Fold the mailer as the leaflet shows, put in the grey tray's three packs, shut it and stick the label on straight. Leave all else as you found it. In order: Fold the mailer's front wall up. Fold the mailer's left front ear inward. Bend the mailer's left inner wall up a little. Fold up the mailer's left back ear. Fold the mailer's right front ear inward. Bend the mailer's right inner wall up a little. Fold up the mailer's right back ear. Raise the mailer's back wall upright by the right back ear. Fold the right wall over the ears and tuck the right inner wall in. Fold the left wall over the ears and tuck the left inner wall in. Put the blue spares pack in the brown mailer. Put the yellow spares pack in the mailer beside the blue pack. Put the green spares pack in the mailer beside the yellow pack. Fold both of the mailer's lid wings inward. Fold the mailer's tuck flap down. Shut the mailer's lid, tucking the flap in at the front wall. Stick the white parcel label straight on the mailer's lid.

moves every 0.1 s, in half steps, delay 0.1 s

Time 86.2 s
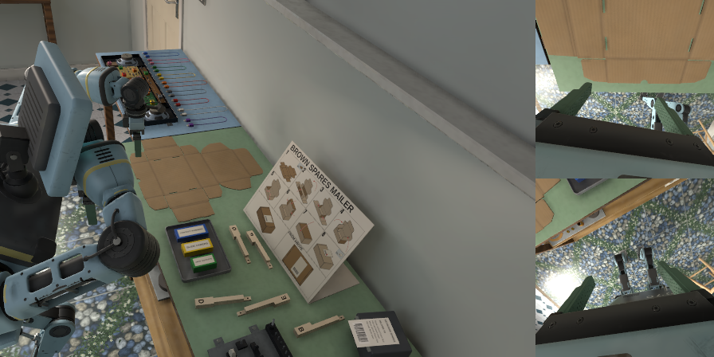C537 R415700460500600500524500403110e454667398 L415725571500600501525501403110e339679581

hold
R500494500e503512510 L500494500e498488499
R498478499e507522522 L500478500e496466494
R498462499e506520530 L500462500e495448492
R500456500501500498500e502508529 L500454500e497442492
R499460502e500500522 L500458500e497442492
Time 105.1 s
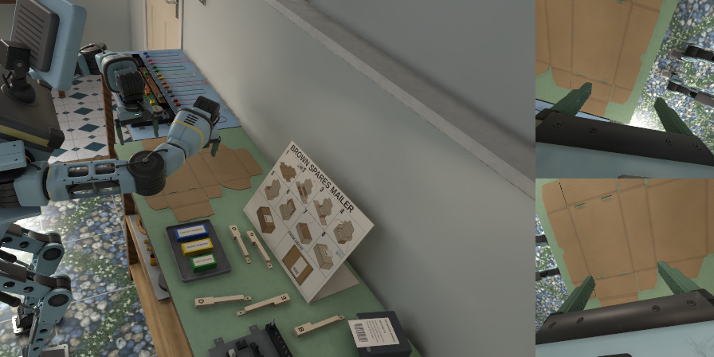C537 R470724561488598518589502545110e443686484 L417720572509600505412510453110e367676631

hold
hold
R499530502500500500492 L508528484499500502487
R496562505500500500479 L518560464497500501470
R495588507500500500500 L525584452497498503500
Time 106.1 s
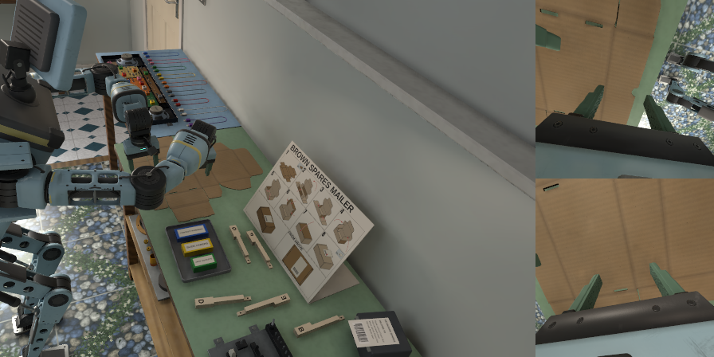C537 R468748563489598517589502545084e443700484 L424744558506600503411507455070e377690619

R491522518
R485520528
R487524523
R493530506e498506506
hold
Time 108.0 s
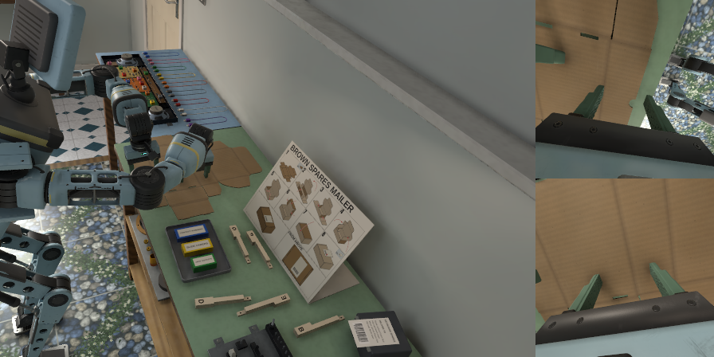C537 R467752566491598518590500544084e442701486 L425748557507600503411507454070e378691618

L503532503
L502520501
hold
hold
L515508510
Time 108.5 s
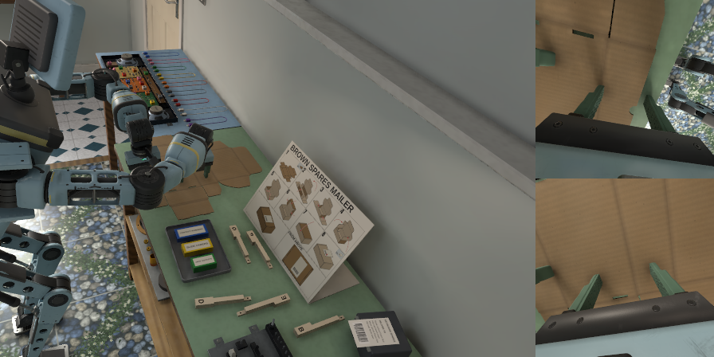C537 R467752566491598518590500544084e442701486 L425752557506600503411507454070e378694617

L528504517
L530504518
L520500510
L520488510
L521474512
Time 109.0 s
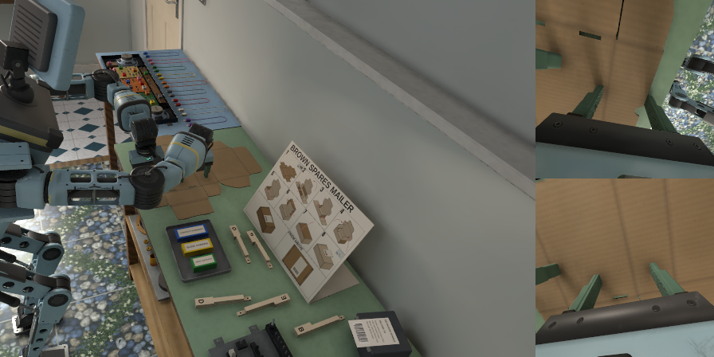C537 R467752566491598519590500544084e442701486 L428752558504600502411505455073e378695617

L527460514502498494500e500468500
L534452517504498489500
L540448520513498471500
L541456522522498453482
L543478523525498447500
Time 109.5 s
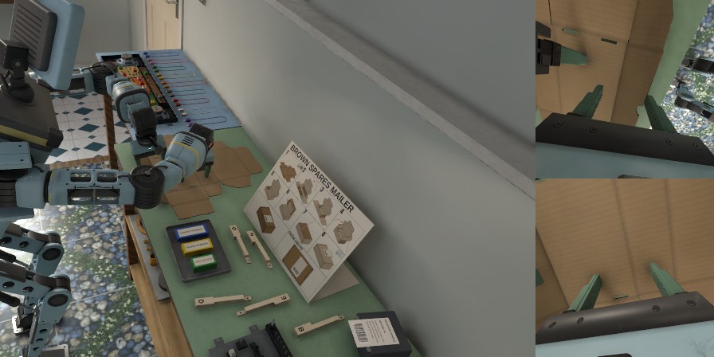C537 R468752567491598519590499544084e442700486 L432740560515598508412517455073e378687617

L548502525525498447466
L561530532523498451500
L572554536521498457478
L557572530513500473500e507528494
L537548521505500487500e503520499
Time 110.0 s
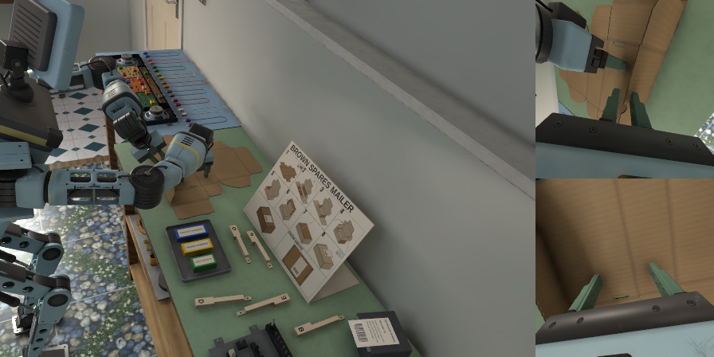C537 R467752566491598519590500544082e442700486 L443740566551582527427558463019e377682617

L500496511501500498500e494496510
L472468511495498507500e485478522
L455454517492498516500
L448452523490500522497
L453464521490500520500
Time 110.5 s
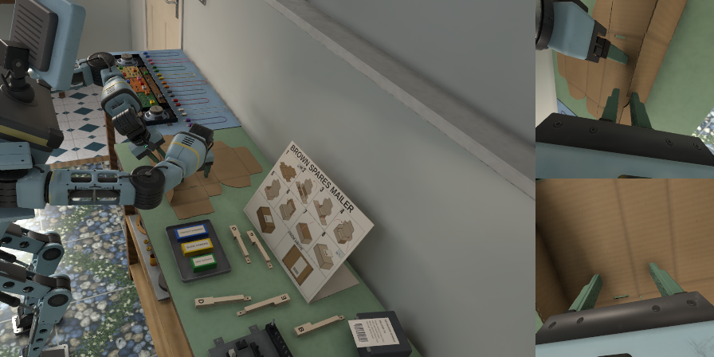C537 R467752566491598519590500544082e442700486 L438735569547585524425553461020e375681621

L466474517492500516497
L481486510
hold
hold
hold
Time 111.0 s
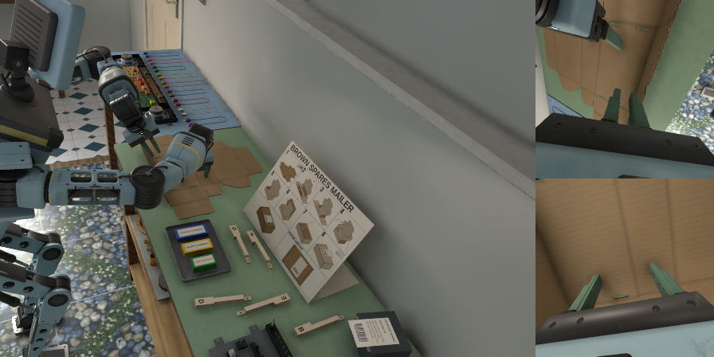C537 R467752566491598519590500544082e442700486 L431730572540590520420544458016e371678627

L479504520491480507497
L454506540482458512494
Re499514504 L440508556477446515500e461510547
L435508558475444516500e451508554
L433508558474442518500
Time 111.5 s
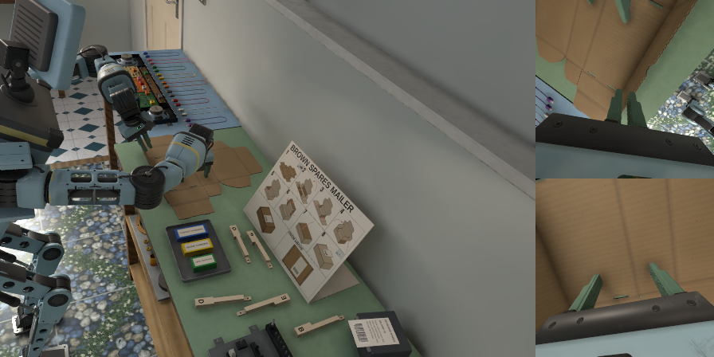C537 R467752566491598519590500544082e442700486 L421731580526595517434531431010e366679633

L433508558475440516497
L439514554477442515500
L450522547479442511495
L474542535485440501500
L496558522494438489500e473530520
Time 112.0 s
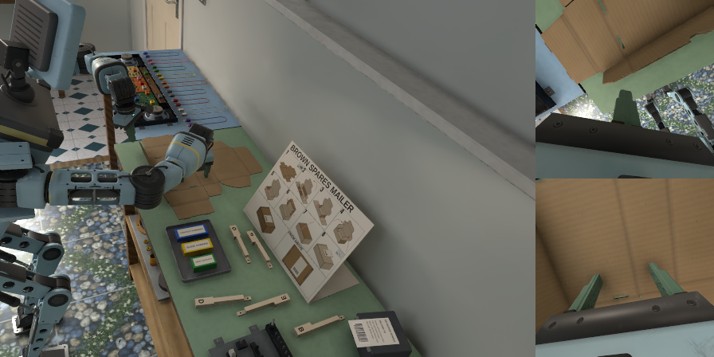C537 R467752566491598519590500544082e442700486 L404735593510599505480507402000e350685647

L508562514499442487500e492526505
L518554515499448487500e497524501
L538540523496452488500
L558526533495456490500
L572514530493464491500
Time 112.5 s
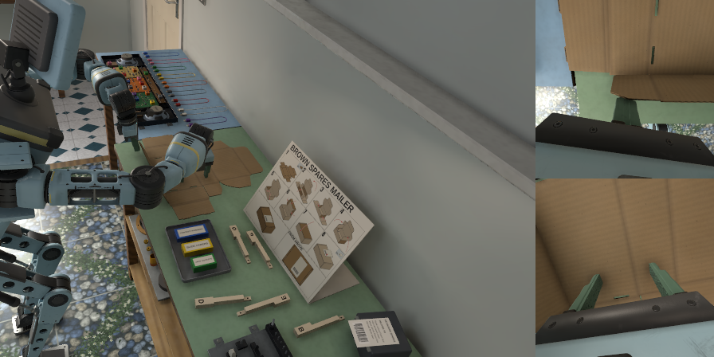C537 R467752566491598519590500544082e442700486 L409748599518598509530503405000e347692649

L578506519491472495500
L577500495489486500500
L571494472487496506500e554500461
L552494454485500511500e555496457
L533496442484502513500e545498462
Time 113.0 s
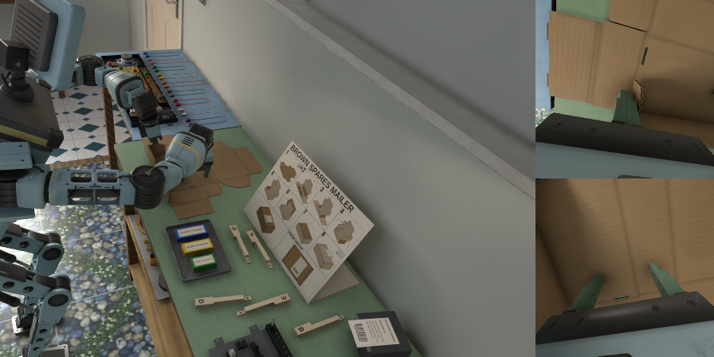C537 R467752566491598518590500544082e442700486 L428749598516599503545495411000e356695643

L509502437488502508500
L494506442493502502500
L487510456
L490508475498500499500
L514496514
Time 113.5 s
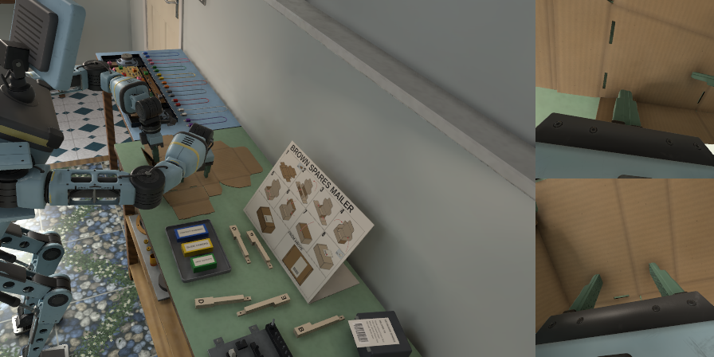C537 R467752566491598519590500544083e442700486 L428749584512599495544490411000e364695636

L537482549502500501500
L542470563505500504500
L533464558505500504500
L526462549
L514470548502500501521
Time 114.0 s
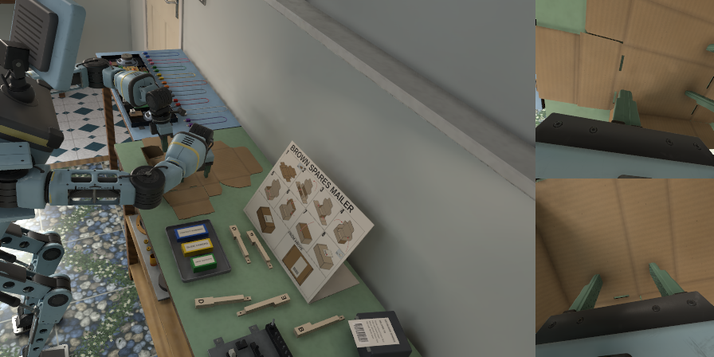C537 R467752566491598519590500544083e442700486 L436742596510599497545493411000e364693635

L487486568499500504500e470486529
L462502593495500507537
L449512605495500507500
L450516603495500507518
L460512583495500507500
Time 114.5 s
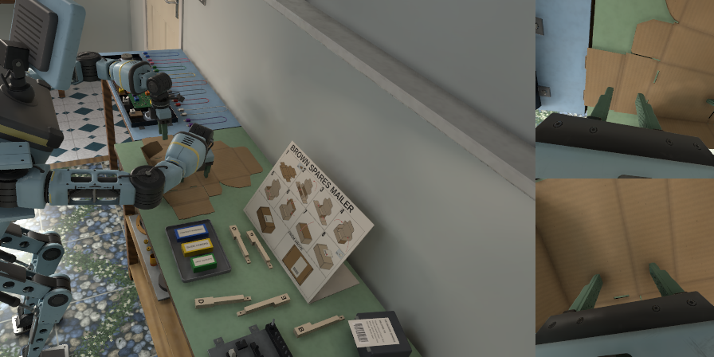C537 R467752566491598519590500544083e442700486 L428740617506600495545492411047e355691644

L470510561496500505500
L485506533e478496513
hold
hold
hold
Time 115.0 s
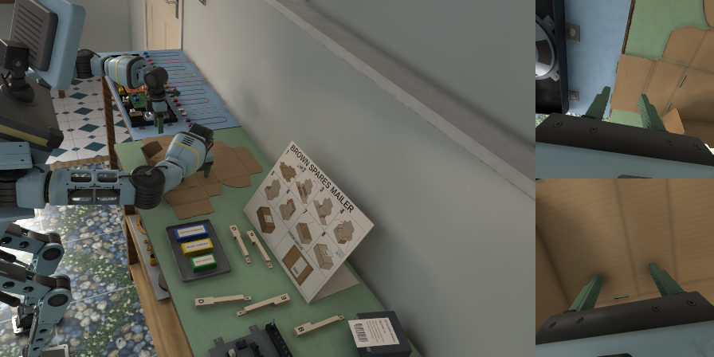C537 R467752566491598519590500544083e442700486 L422741628504600492545491411050e346692649

L504528501499498502500
L504550501
L502560501
L504550500
L509532488
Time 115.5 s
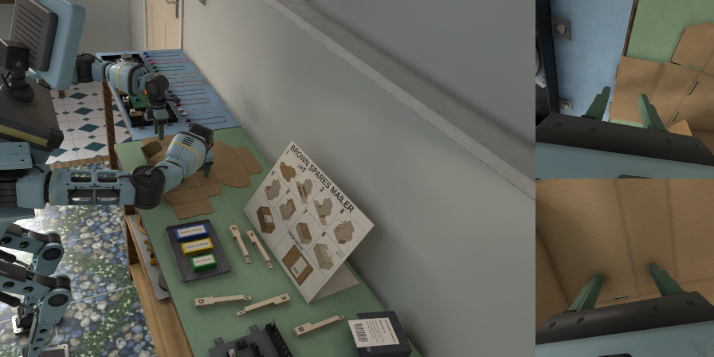C537 R467752566491598519590500544083e442700486 L422751628503600492546491412050e346696649

L514510480
L515508478
L510504485
L509496487
L510484485
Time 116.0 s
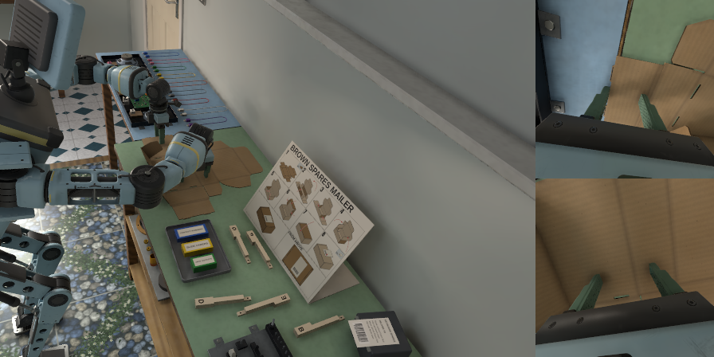C537 R467752566491598518590500544083e442700486 L423752626502600494547494412052e348697648

L512470479
L516462474e513478494
L521460467
L524460460
L529468453
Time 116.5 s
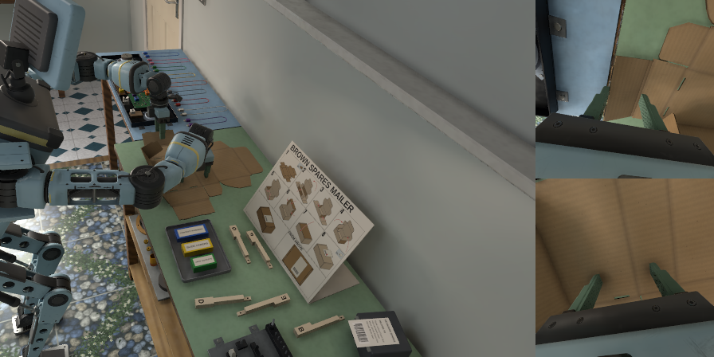C537 R468752566492598518590500544083e442701486 L425743623502600494547494412052e350693647

L529476451
L521482474
L516486504
L541492522
L570498525
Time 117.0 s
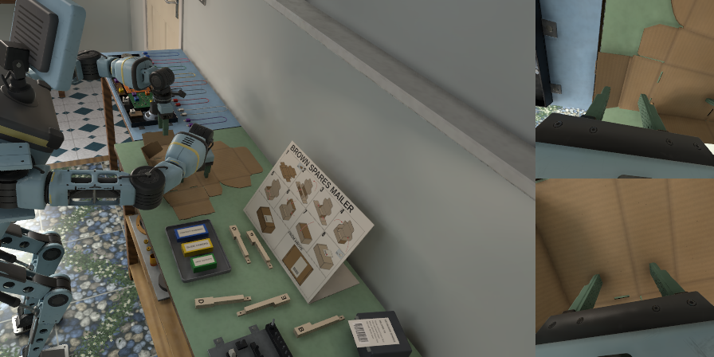C537 R468752566491598518590500544083e442701486 L429736619503600493546492412050e355689644

L585506520
L583508519
L569506516
L551504513
L529502509
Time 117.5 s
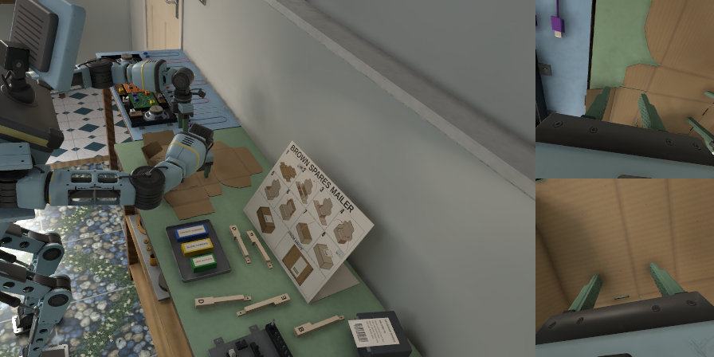C537 R468752566491598518590500544083e442701486 L448736623503600491546491412050e370689630

L511502504
hold
hold
hold
L506524496e503502497
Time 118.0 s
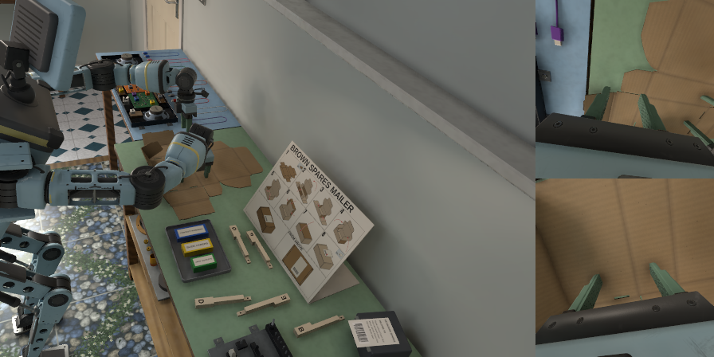C537 R468752566491598518590500544083e442701486 L450736624504600492546491412050e373689626

L509544488
L511558483
L511562483
L509558488
L507546494
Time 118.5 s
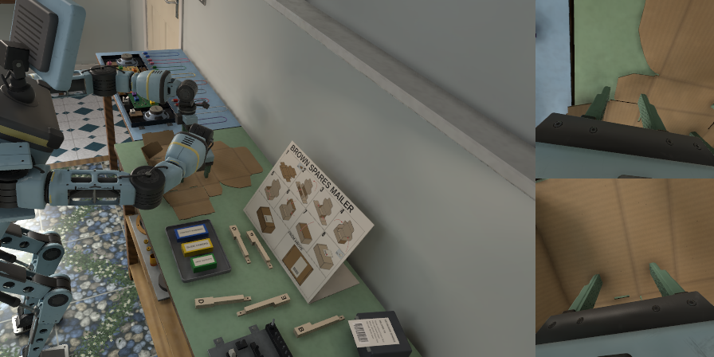C537 R468752566491598518590500544083e442700486 L452749620503600492546491412050e374694624

L508526490
L511510483
L512510479
L512506481498502499500
L509498487
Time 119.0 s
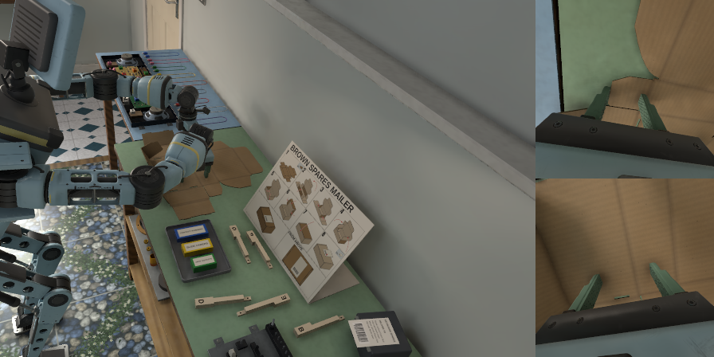C537 R468752566491598518590500544083e442700486 L454752619503600494547493412051e375696621

L509484487
L512468481494502498500
L514460475493502495500
L519458467485500488500
L523460457477500481494
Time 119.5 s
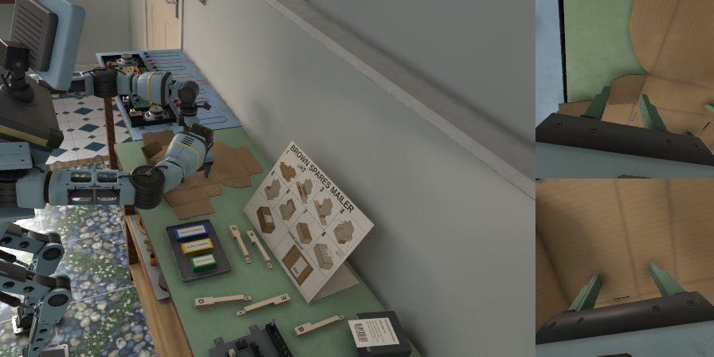C537 R468752566492598518590500544083e442700486 L454745617504600493546491412052e376694620

L527476452470500471500e471506542
L529496447471498465482
L534522434482496468500
L539550425494496476490
L531576441502496490500
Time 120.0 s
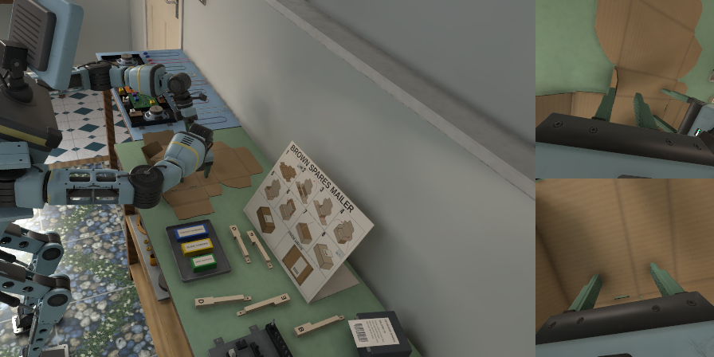C537 R467752566492598518590499544083e442701486 L460735605530593478543467416024e369693630

L516582474508496501500
L515544478509500499500
L511536483508500501500
L503492499507500505500
L496442516504502506506
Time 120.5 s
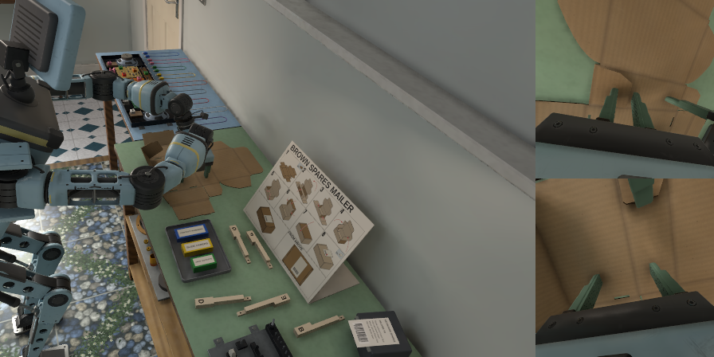C537 R467752566491598518590500544083e442700486 L464749598531594486544473415024e373699624

L491420522506504507500e501448503
R495524502 L483428521510512508511e499448504
R495494502 L480458503510538506500e499468502
R494458500498500506494 L478488485510564502510
R488434487499506504500 L477500472510576497500
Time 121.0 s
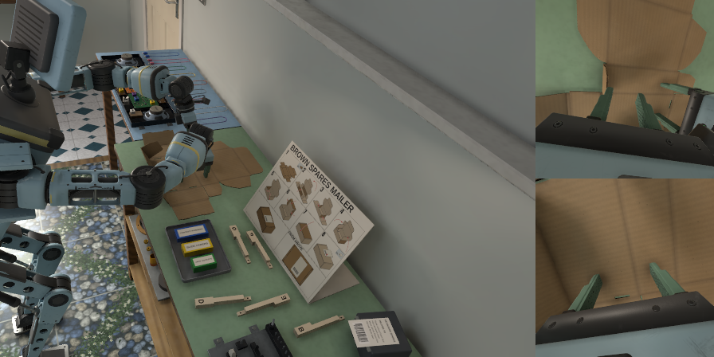C537 R467751566490598517590501544084e443700486 L460733600523597488527482406047e373689625

R477432465496516500485 L472502466510578497509
R460442437492532499500 L472504466511578498500
R447448415487546499480 L475508465510578497511e504500495
R437458403487552499500 L473518460508578497500e501502498
R430466403489554496474 L471528452508578495510
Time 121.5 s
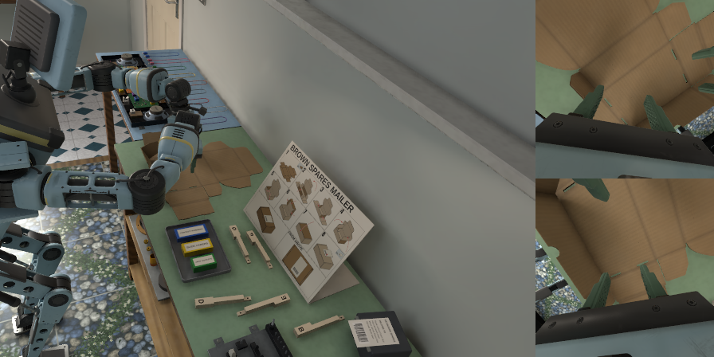C537 R457734552494599513598503519047e445693473 L453734591515597483457491410071e373690625

R424490407492558488500e498486411 L470550445507578494500
R422506414496560483480e493488422 L471562437505574493503
R431516428499554485500e492494443 L476564450501554496500
R446514445501542487494 L486556469501532498500
R468510466498524493500 L494556489501514498500
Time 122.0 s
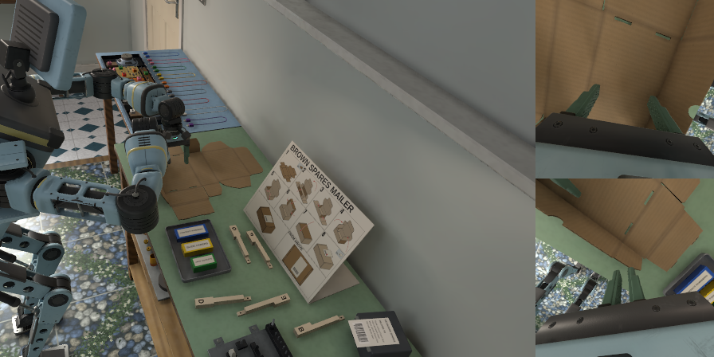C537 R438733530512599508595492469006e445690452 L446748578508598480413497451084e374696624

R488504487499508497500 L499550497
L500540500499500502500
hold
hold
hold
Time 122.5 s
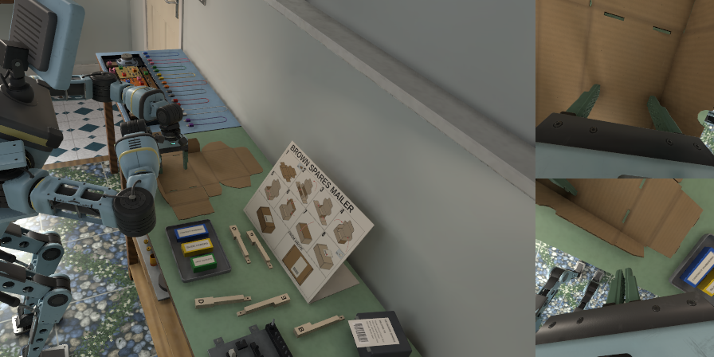C537 R435734527515599507592489462004e444690449 L446752577509598481411500454083e374700623

hold
hold
L500540500
R507504503
R509504504
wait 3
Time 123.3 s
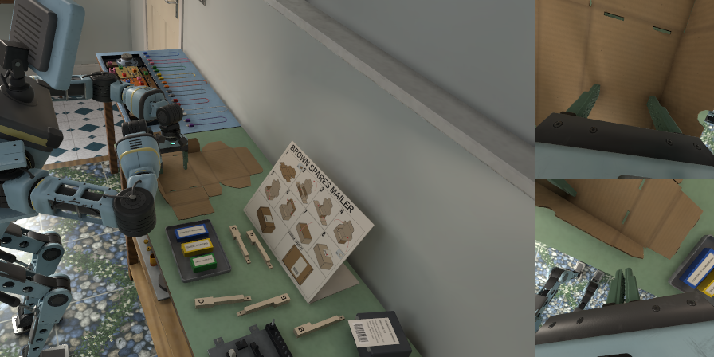C537 R436734527515599507592489463004e444690449 L446752577509598481411500454083e374700623

R510530502507524498495
R518556505514550497500
R522568504517562494500
R528564506517562494500
R547546516517556496500e498524499
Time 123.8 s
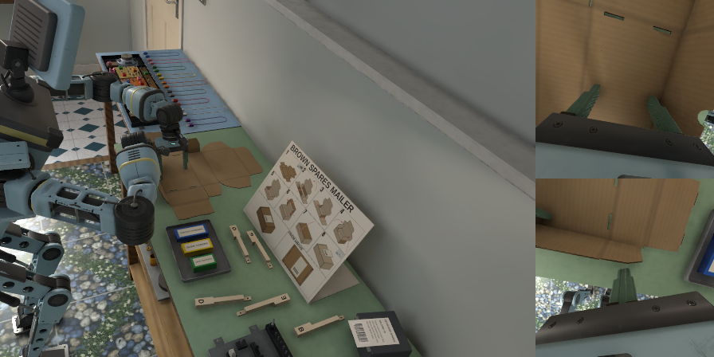C537 R439745528521597510573491432000e444696448 L446752577509598481411500454083e374700623

R566524528516548498500e501512509
R570510540515536501500e504508519
R562504550511526504500e506506534
R544496564507514509500
R523490573503504514500
